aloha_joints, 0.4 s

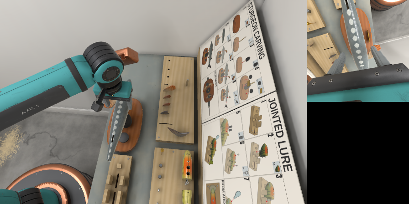R joints 23 -2 93 0 89 -49, 590 -222 1043, 0 0 -100, -44 90 0, 71. Base. Camera 390 -524 1645, 40 30 -87, 56 -83 -3
[0.397, -0.038, 1.632, 0.000, 1.548, -0.851, 0.65, 0.000, 0.000, 0.000]

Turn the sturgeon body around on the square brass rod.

[0.398, -0.043, 1.713, 0.002, 1.466, -0.843, 0.61, 0.000, 0.000, 0.000]
